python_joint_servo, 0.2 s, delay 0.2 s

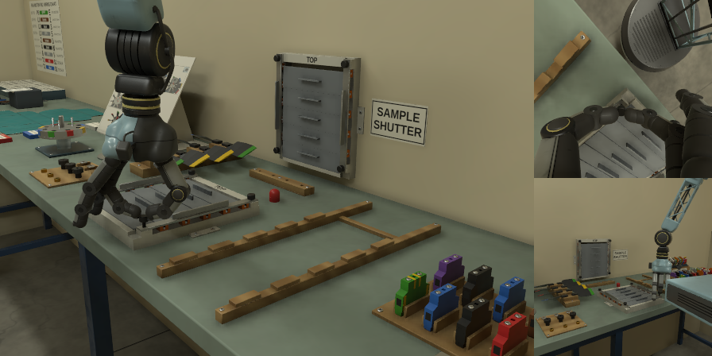R joints 30 27 40 143 -39 24 -101, 432 53 903, -5 4 -100, -82 57 7, 8, tips 0 -19 158, 30 95 176, 0 12 160, -30 95 176. Torso joints 522. Camera 214 -790 1225, 46 84 -29, 88 -48 0
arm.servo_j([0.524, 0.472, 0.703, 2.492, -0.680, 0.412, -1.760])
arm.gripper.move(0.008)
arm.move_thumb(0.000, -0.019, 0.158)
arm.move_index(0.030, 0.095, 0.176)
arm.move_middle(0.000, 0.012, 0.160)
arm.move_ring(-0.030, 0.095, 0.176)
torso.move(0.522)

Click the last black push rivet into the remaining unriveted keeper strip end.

arm.servo_j([0.500, 0.485, 0.673, 2.495, -0.705, 0.394, -1.739])
arm.gripper.move(0.000)
arm.move_thumb(0.000, -0.013, 0.155)
arm.move_middle(0.000, 0.004, 0.156)
